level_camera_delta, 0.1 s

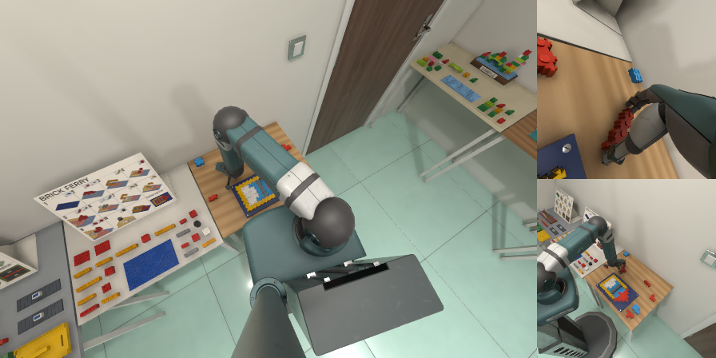R -228 972 487, 11 98 18, -85 0 52, 89, tips 15 -7 124, 21 101 125, 4 93 125. Base. Camera 994, 0 91 42, 100 0 0

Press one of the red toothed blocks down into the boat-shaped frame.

R500500500500500500482t501506500i500496500m500494499 B500500500
